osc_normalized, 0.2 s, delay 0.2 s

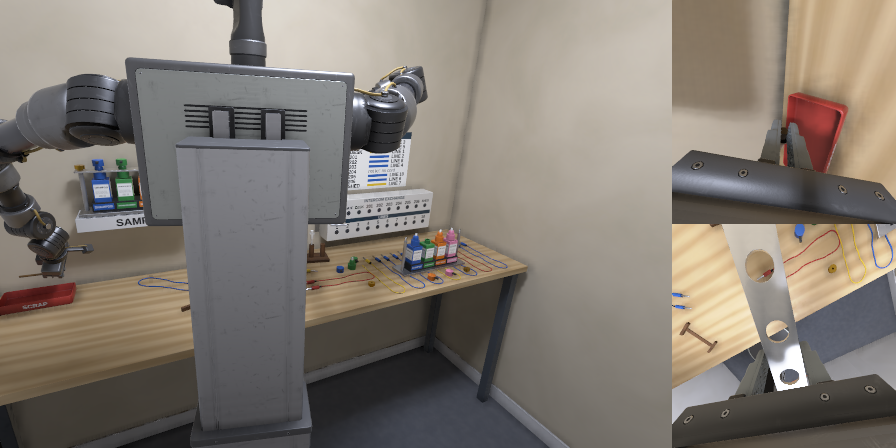R 400 -221 1151, 0 0 -100, 1 -100 0, 43. L 523 626 900, 61 27 -75, -77 -5 -64, 10. Base. Camera -675 -25 1477, 92 -19 -33, -19 -98 5

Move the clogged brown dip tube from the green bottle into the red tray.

[0.000, 0.000, 0.000, 0.000, 0.000, 0.000, 0.40, -0.005, 0.079, -0.056, 0.004, 0.001, 0.194, 1.00, 0.000, 0.000, 0.000]
